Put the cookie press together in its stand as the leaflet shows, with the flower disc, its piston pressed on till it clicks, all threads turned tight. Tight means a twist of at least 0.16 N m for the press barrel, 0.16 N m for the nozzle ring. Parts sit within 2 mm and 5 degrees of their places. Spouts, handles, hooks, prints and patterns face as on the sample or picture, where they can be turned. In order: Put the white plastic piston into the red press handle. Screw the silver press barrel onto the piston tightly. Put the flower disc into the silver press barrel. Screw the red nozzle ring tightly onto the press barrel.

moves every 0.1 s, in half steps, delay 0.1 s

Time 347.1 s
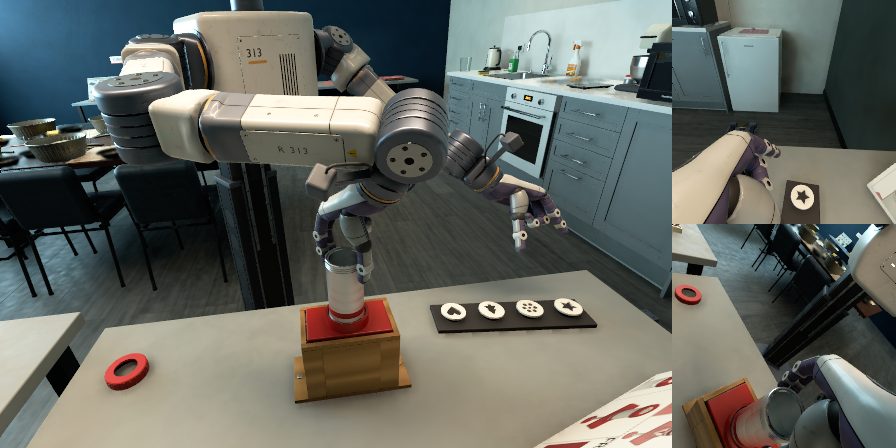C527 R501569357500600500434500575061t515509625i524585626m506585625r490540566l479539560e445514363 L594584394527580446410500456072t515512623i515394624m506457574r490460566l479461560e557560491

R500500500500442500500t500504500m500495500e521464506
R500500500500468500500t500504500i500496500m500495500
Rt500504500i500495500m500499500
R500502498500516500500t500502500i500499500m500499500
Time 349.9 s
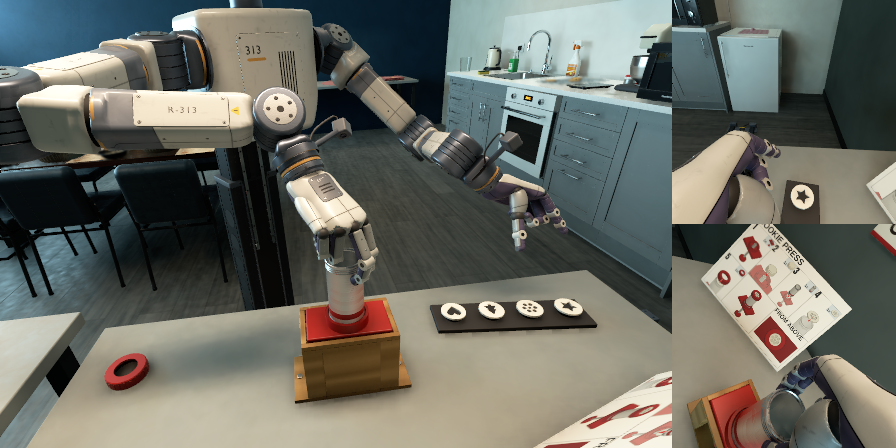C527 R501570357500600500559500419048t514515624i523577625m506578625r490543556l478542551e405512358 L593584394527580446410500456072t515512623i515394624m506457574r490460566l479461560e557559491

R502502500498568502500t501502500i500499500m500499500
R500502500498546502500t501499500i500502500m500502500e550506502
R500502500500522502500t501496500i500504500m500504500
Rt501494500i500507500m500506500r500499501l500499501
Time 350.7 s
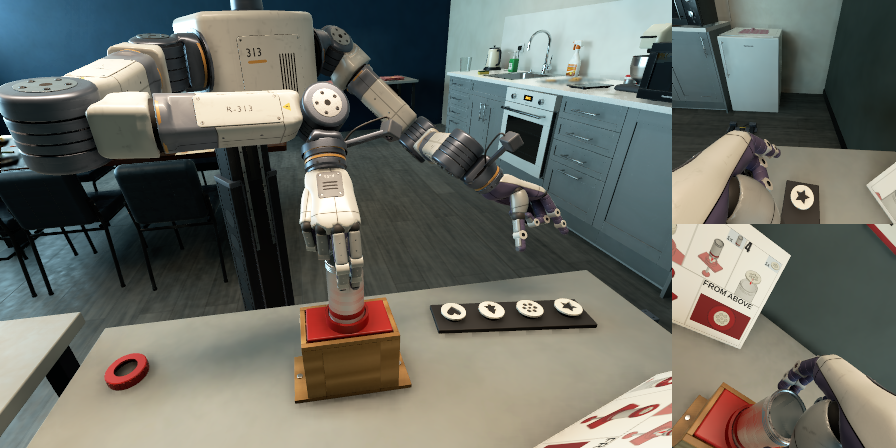C527 R501570357500600500509500400061t515508624i524585625m506585625r490541559l478540553e419515358 L594584394527580446410500456072t515512623i515394624m506457574r490460566l479461560e557560491

R500502500500482500500r500498503l500500502
R500500500500456500500r500499503
R498500498500428500500l500500502
R498498500500406500500r500501502l500500502e418480501
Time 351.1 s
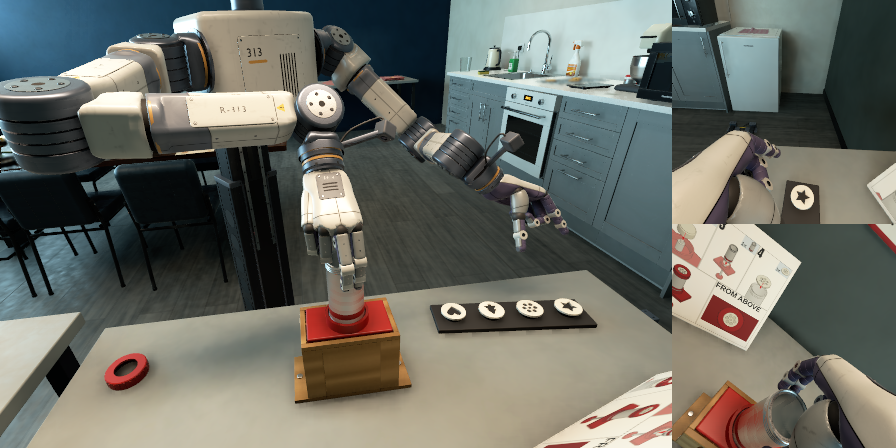C527 R501570357500600500523500403061t515509624i524585625m506585625r490539564l478539557e416515357 L594584394526580446410500456072t515512623i515394624m506457574r490460566l479461560e557560491

R498500500500396500500
R500498500502394498500l500500502
R500500500502404498500r500500501e450474506
R500498498500414498500
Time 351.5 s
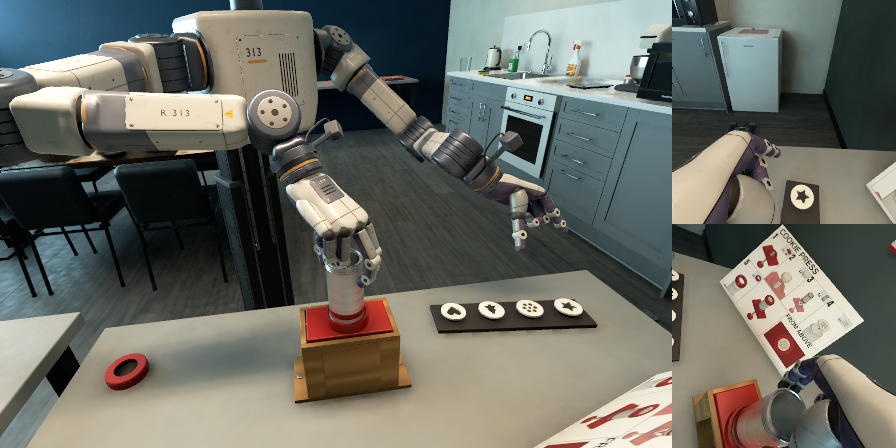C527 R501570358499600500581501441061t515509624i524585625m506585625r490540565l478539559e400511358 L593584394526580446410500456072t515512623i515394624m506457574r490460566l479461560e557560491

R502498498500422498500
R502498500502424498500
R502498498500424498500
R502498498500424500500
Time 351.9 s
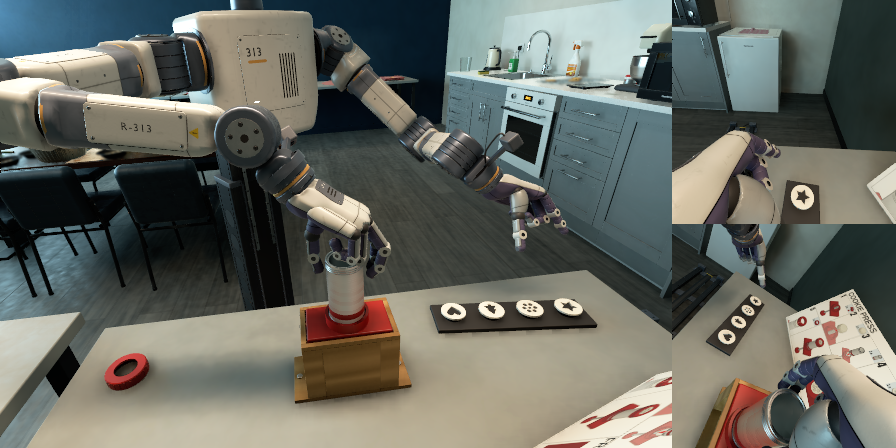C527 R501570358499600500600501496061t515509624i524585625m506585625r490540566l478539560e396508359 L594584394527580446410500456072t515512623i515394624m506457574r490460566l479461560e557560491

R500500500500416500500e538540497
R500500502500408500500
R500502502500400500500
R502498500500394500500
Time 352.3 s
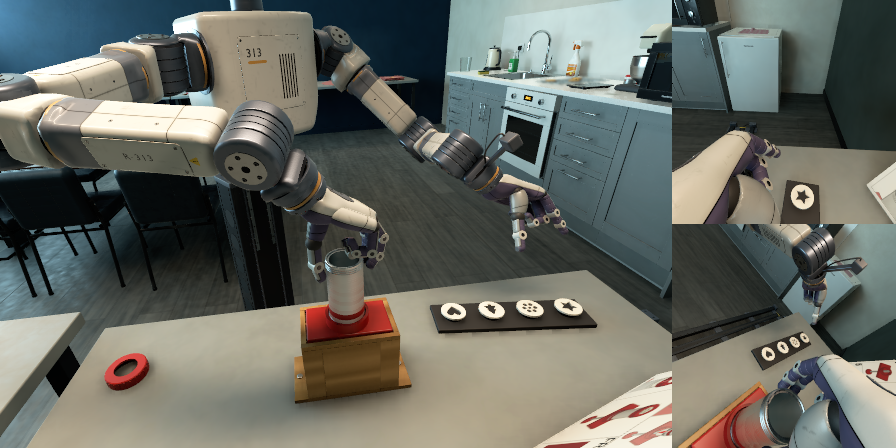C527 R501570357500600500585501553061t515509624i524585625m506585625r490540566l478539560e403514358 L594584394527580446410500456072t515512623i515394624m506457574r490460566l479461560e557560491

R500500502500390500500
R500502502500392500500e607492505
R500500500500392500500
R500498498498392502500e602482517
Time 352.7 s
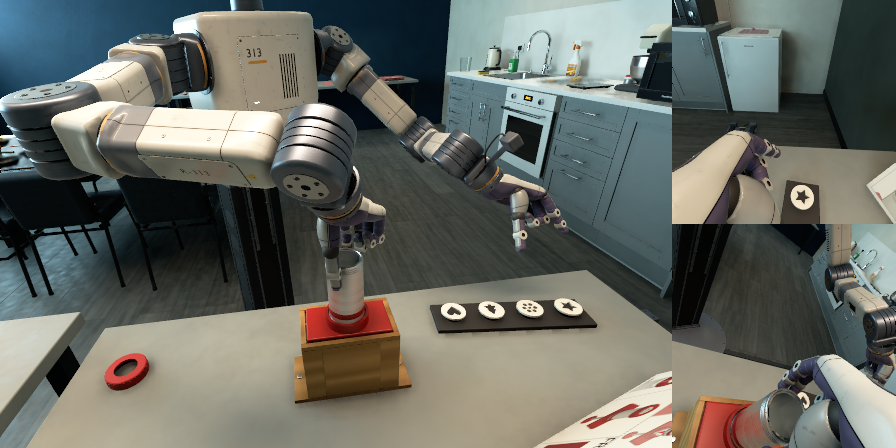C527 R501570358501600500523499597061t515509624i524585625m506585625r490540566l478539560e423516358 L594584394527580446410500456072t515512623i515394624m506457574r490460566l479461560e557560491

R500500500496390502500
R502498498496392502500e584462521
R500500498498396502500e568448520
R500498496498404500500t500504500i500496500m500497500e548448516
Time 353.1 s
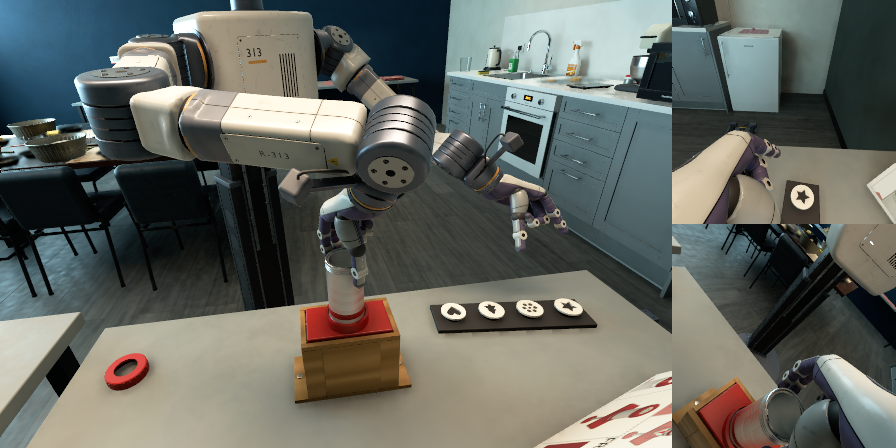C527 R501570358501600501448500586061t515509624i524585625m506585625r490540566l478539560e442512362 L594584394527580446410500456072t515512623i515394624m506457574r490460566l479461560e557560491

R498500498498422500500t500506500i500495500m500495500
R498500500498442502500i500495500m500495500e517478507
R500498498498468500500t500505500i500495500m500495500
R500500500500490500500t500502500i500498500m500499500
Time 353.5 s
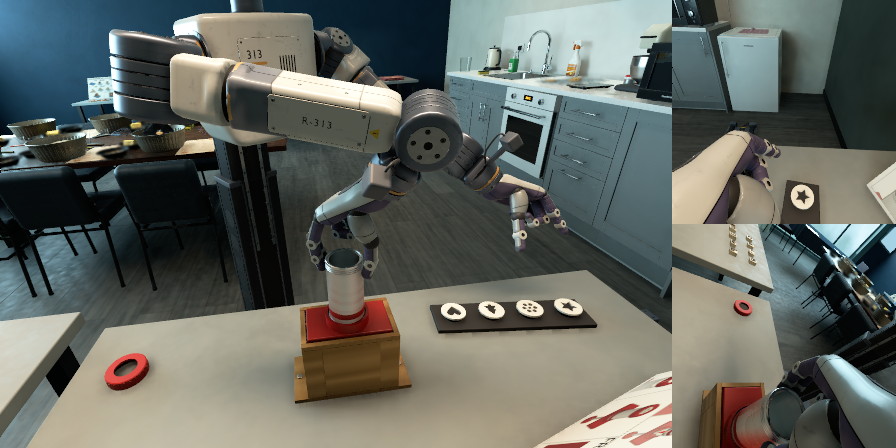C527 R501570357500600500410500544052t515513624i524580625m506581625r490540566l478539560e449504364 L594584394526580446410500456072t515512623i515394624m506457574r490460566l479461560e557561491

R500502500500518500500t500512499i500494500m500495499r500501498l501500498
R502502500500544500500t501522496i499490499m500491498r500500497
R500502498500572500500t502525495i499488498m500489497r500500497l501500497
R500502500500594500500t502525495i498485498m499487497r500500497e465516485
